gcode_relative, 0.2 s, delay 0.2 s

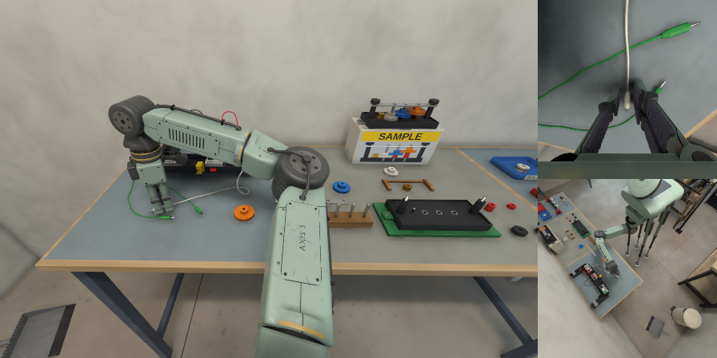R 676 290 20, -3 5 -100, -90 -44 0, 21. Base. Head 0 38. Camera 242 0 440, 79 0 -61, 0 -100 0

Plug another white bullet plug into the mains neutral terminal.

G91 G1 X-0.1 Y0.0 Z-0.3 A0.0 B0.0 C0.0 S0.0
